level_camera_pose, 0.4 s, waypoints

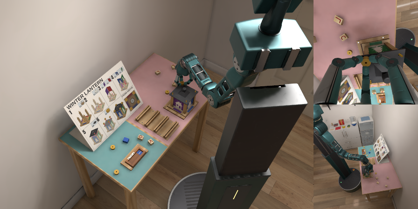R 163 1329 1242, -1 100 0, 21 0 -98, 19, tips 0 -17 151, 16 9 151, -16 9 152. Base. Camera 1469, 1 78 63, 100 -1 0
R541832561499600500521500402019t500500500i500500500m500500500 B500500500

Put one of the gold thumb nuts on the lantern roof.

R541833561499600500475500403005t500512495i486491492m514491493
